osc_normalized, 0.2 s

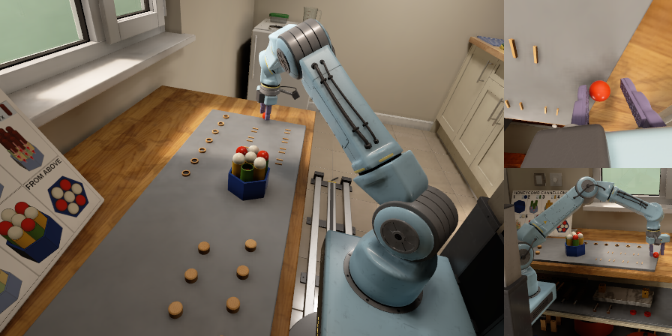R 432 -504 34, 0 -1 -100, 51 -86 1, 44. Base. Camera 291 450 495, 15 -80 -59, -97 -24 8

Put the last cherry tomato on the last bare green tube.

[0.001, 0.001, -0.004, 0.000, 0.000, 0.000, 0.26, 0.000, 0.000, 0.000]
